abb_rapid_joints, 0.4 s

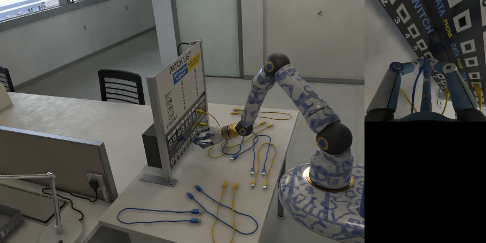R joints 39 49 15 116 -31 -49 59, 653 -170 94, 93 2 -37, 20 -86 46, 4, tips 0 -12 145, 3 1 141, -10 11 146. Torso joints 530. Base. Camera 64 1072 938, 41 -78 -47, -91 -41 -12
MoveAbsJ [38.9,49.4,15.1,115.7,-31.0,-49.1,58.5], vmax, fine, tool0;
g_MoveTo 3.9;
Set_thumb [0.0,-11.8,145.3];
Set_index [2.8,1.1,141.0];
Set_middle [-9.8,11.3,146.3];
Set_torso [529.5];
Set_base [0.0,0.0,0.0];

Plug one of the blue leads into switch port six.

MoveAbsJ [38.4,50.5,15.4,113.4,-30.8,-48.8,58.7], vmax, fine, tool0;
g_MoveTo 0.0;
Set_thumb [0.0,2.5,137.2];
Set_index [-6.5,-3.8,134.9];
Set_middle [7.3,-4.7,133.2];
